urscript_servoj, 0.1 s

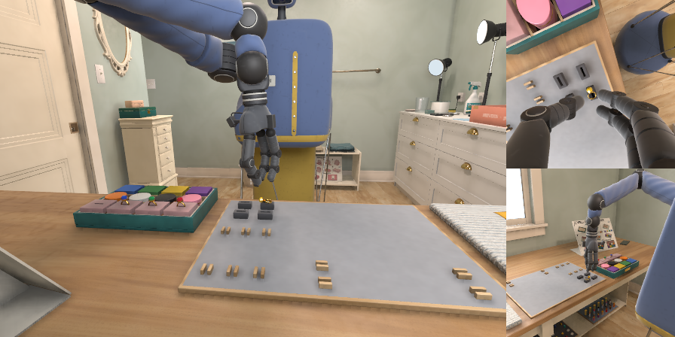R joints 110 27 -110 127 -67 6 34, 575 -23 861, 0 7 -100, -91 42 3, 21, tips 0 -23 177, 15 21 178, -15 21 178. Torso joints 588. Base. Camera 1246 65 1059, -95 -16 -26, -16 99 -2
servoj([1.9134, 0.4629, -1.9239, 2.2161, -1.1662, 0.1113, 0.5895])
rq_move(220)
set_thumb([0.000, -0.023, 0.177])
set_index([0.015, 0.021, 0.178])
set_middle([-0.015, 0.021, 0.178])
set_torso([0.588])
set_base([0.000, 0.000, 0.0000])

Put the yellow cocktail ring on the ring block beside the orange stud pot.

servoj([1.8654, 0.5936, -1.8949, 2.2448, -1.0630, 0.0780, 0.5051])
rq_move(219)
set_thumb([0.000, -0.023, 0.176])
set_base([0.000, 0.000, 0.0010])
